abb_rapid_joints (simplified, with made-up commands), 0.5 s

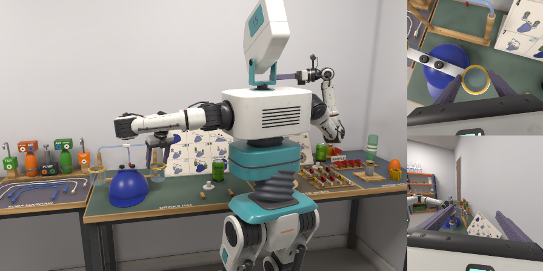R joints 27 47 41 133 -67 83 4, 350 -235 552, 58 81 -7, 81 -58 -7, 128. L joints 72 72 -81 118 -117 75 61, 470 348 143, 34 7 -94, 22 -98 0, 83. Torso joints 384. Base. Camera -1049 713 693, 89 -37 -26, -38 -92 -1
T_ROB_R: MoveAbsJ [27.4,46.7,41.4,132.7,-67.2,82.7,4.3], v10, fine, tool0;
T_ROB_R: g_MoveTo 128.0;
T_ROB_L: MoveAbsJ [71.9,71.8,-81.3,117.7,-116.7,74.8,61.4], v10, fine, tool0;
T_ROB_L: g_MoveTo 83.3;
Set_torso [383.5];
Set_base [0.0,0.0,0.0];

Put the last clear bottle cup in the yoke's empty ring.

T_ROB_L: MoveAbsJ [71.9,71.7,-81.2,117.2,-116.2,74.8,61.0], v10, fine, tool0;
T_ROB_L: g_MoveTo 108.4;
Set_base [0.2,0.1,0.0];
